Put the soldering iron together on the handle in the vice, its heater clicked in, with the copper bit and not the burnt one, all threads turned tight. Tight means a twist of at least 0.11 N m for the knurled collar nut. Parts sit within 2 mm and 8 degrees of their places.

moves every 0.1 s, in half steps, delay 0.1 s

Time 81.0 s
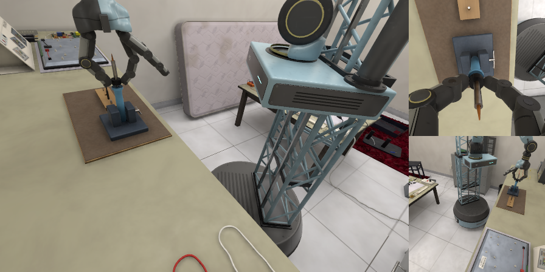C538 R447559378504600502590496544021t500476676i530624657m500520679r470625657e507412436

R500500500500564500500t500515495i500493506m500481492r500493506
R500500500500584500500i500492506r500492506
R500498500500594500500i500492506r500492506
R502498500500598500500i500492506r500492506
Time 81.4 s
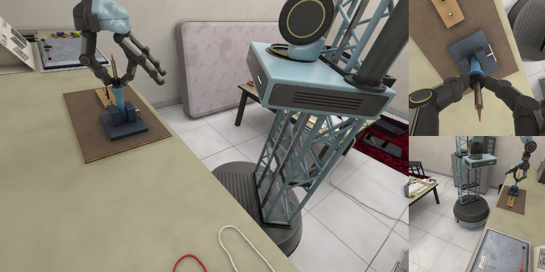C538 R447559378504600500600496500017t500478676i530617663m500519678r470617663e509410432

R502500500500600500500i500492505m500481492r500492505
R502498500500600500500i500492505r500492505
R502498500500600500500i500492505r500492505
R500498500500598500500i500492505r500492505
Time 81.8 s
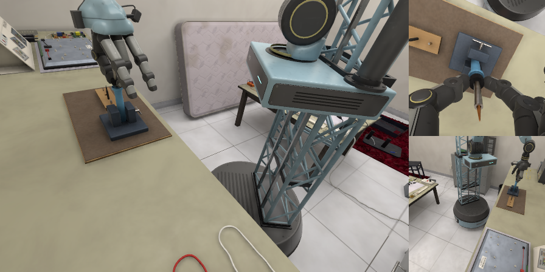C538 R447559378503600497573496432017t500478676i530607670m500519678r470607670e513407424

R500498500500596500500i500493504r500493504
R500498500500594500500
R502498500500592500500
R502500500500590500500
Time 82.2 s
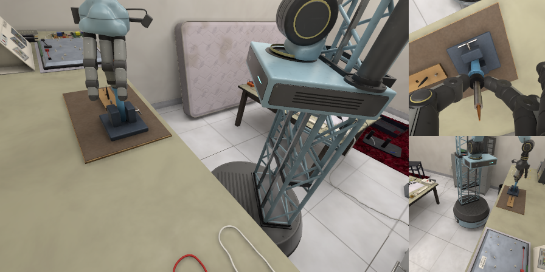C538 R447559378501600496509496400017t500478676i530599675m500519678r470599675e516405417

R500498500500588500500i500499500r500498501
R500498500500588500500
R500500500500588502500
R500498500500588502500i500497501
